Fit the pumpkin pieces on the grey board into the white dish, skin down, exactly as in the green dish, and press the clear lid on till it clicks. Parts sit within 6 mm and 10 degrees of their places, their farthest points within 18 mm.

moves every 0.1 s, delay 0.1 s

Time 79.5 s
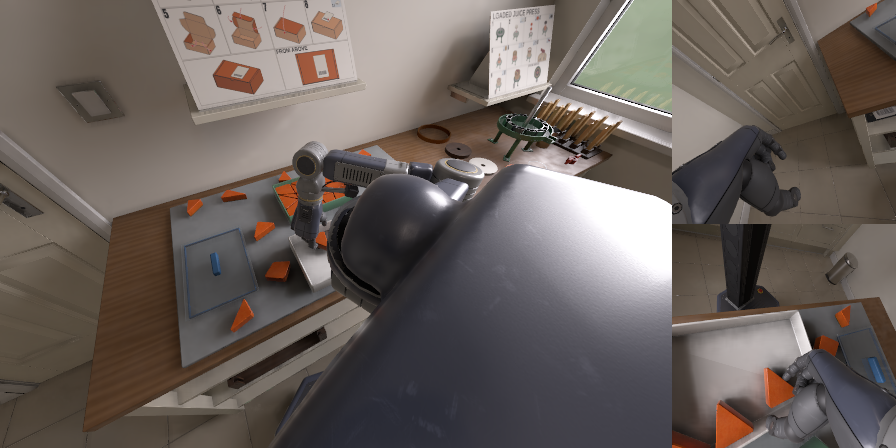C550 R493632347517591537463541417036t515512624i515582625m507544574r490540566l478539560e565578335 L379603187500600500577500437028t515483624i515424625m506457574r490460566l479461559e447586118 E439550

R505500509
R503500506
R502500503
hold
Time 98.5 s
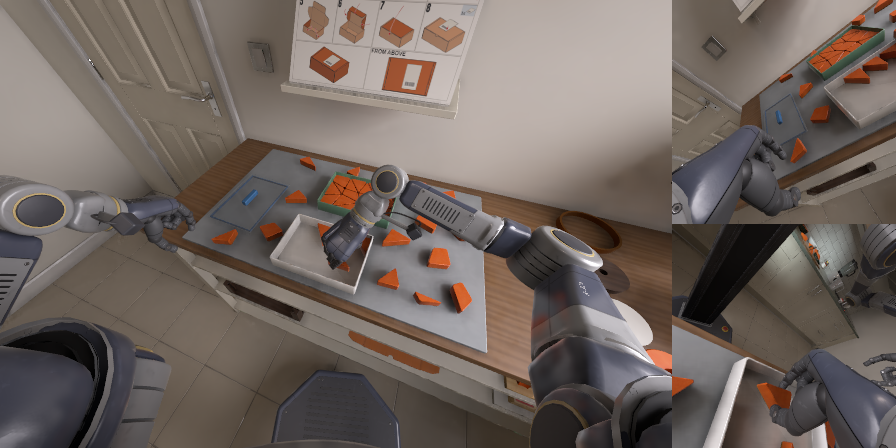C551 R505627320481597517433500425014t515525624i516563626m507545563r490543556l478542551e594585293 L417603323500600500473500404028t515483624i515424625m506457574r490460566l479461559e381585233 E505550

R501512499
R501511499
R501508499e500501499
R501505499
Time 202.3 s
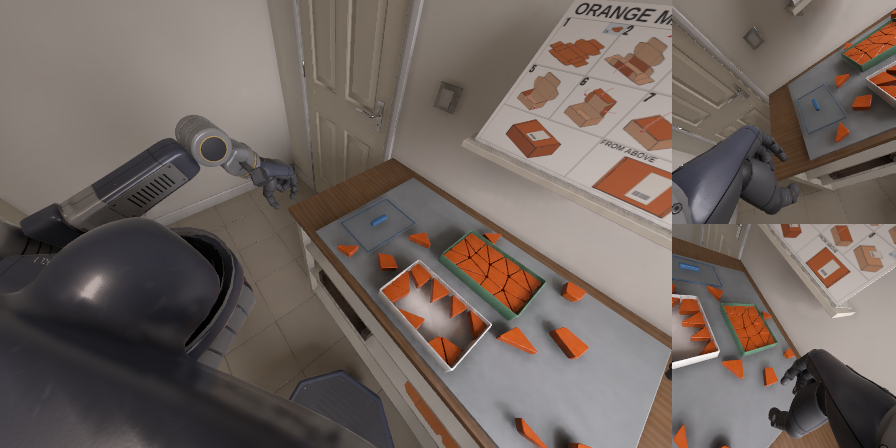C551 R629603249500600500539500592021t515521624i515572626m506544574r490540566l478539559e601572151 L471603352500600500432500427021t515478624i515428625m506457574r490460566l479461559e393568286 E532550

B500500548
B500500539
B500500529
B500500519
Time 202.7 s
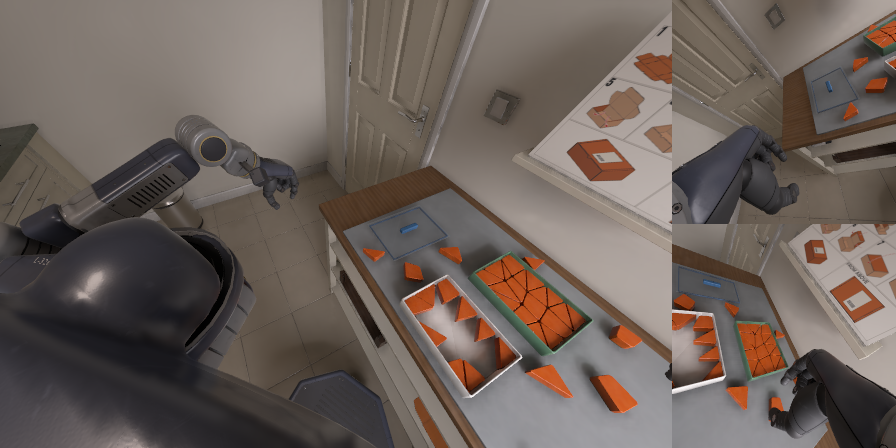C550 R629603249500600500539500592021t515521624i515572626m506544574r490540566l478539559e602572152 L471603352500600501432500427021t515478624i515428625m506457574r490460566l479461559e393568285 E532550

B500500509
hold
hold
hold
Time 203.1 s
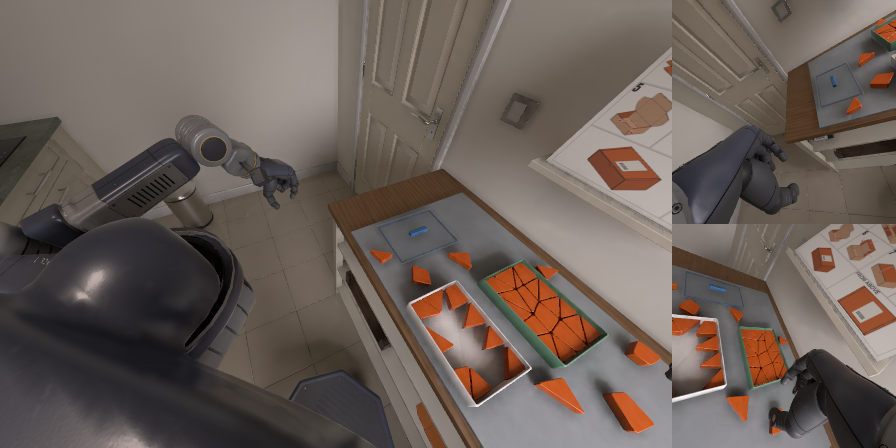C551 R629603249500600500539500592021t515521624i515572626m506544574r490540566l478539559e601572151 L471603352500600500432500427021t515478624i515428625m506457574r490460566l479461559e393568286 E532550

hold
hold
E488500
E462500
E429500
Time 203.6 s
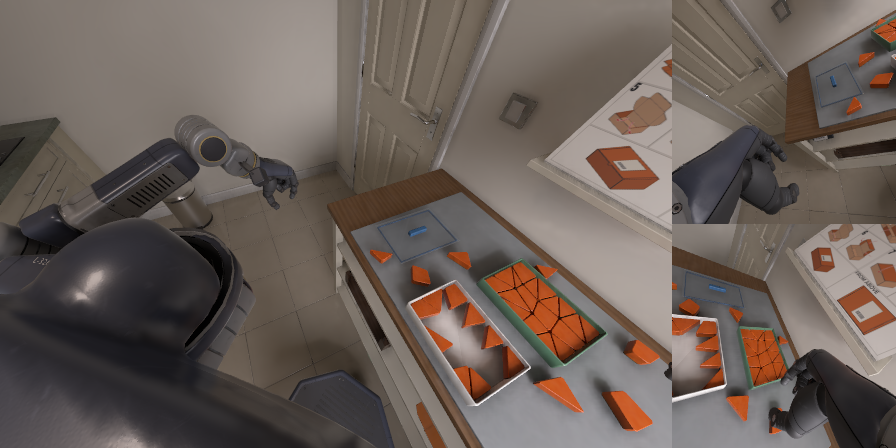C551 R629603250500600500538500592021t515521624i515572626m506544574r490540566l478539559e602572152 L469603352500600500433500426021t515478624i515428625m506457574r490460566l479461559e392568284 E532550

E396500
E373500
E361500
E363500
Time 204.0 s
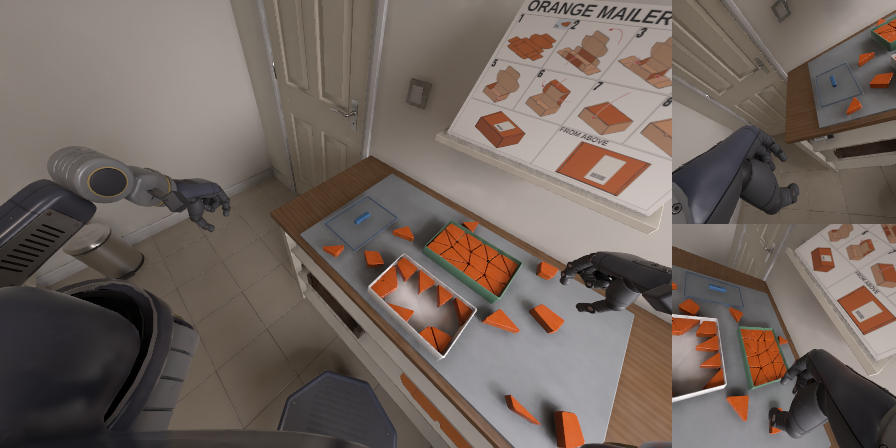C551 R606603304500600500493500600021t515521624i515572626m506544574r490540566l478539559e625572204 L417603324499600500472500404021t515478624i515428625m506457574r490460566l479461559e378568229 E505550

E378500
E406500
E442500
hold
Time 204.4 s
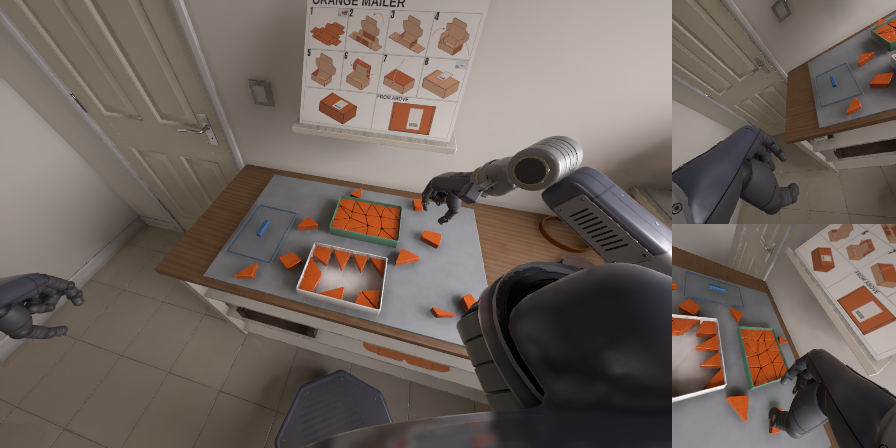C551 R555603344500600500445500584021t515521624i515572626m506544574r490540566l478539559e620572267 L381603270499600500523500403021t515478624i515428625m506457574r490460566l479461559e392568169 E476550

hold
hold
hold
hold
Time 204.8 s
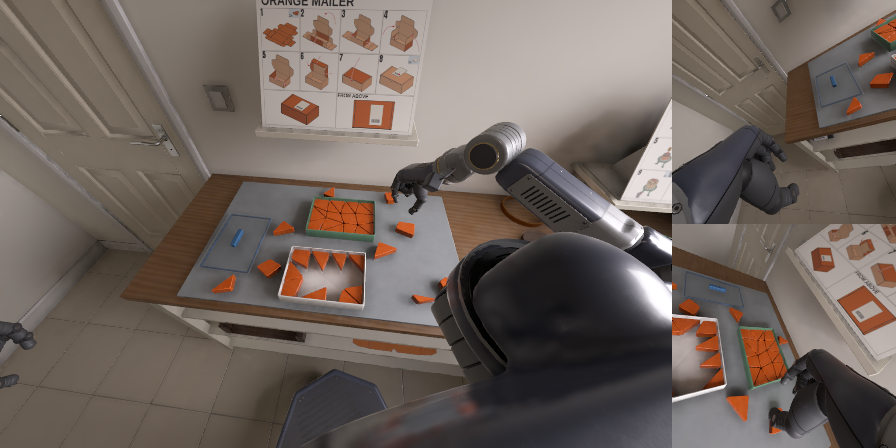C551 R548603347500600500440500580021t515521624i515572626m506544574r490540566l478539559e617572274 L378603263499600500529500404021t515478624i515428625m506457574r490460566l479461559e396568162 E473550

hold
R502504505500502501500t500497500i500503499
R504509513500504502500t500488500i500512499
R506516525500506503500t500481500i500519500
R508523534500508504500
